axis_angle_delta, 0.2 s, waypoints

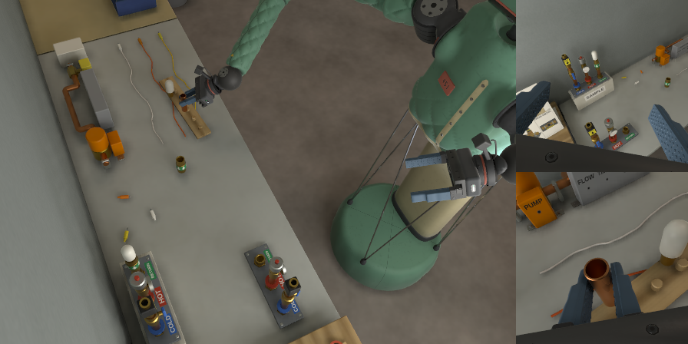R 811 -573 99, 78 -29 -55, -34 -94 0, 21. L 567 257 661, 82 -42 -38, -55 -74 -38, 110. Base. Camera 1135 555 1523, -27 -44 -86, -90 43 6

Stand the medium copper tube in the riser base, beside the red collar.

right position: -0.1 3.8 1.5; rotation: 0.00 -0.07 1.00 2.5; gripper: 0.0
left position: 0.0 0.0 0.0
base: 0.0 0.0 0.0
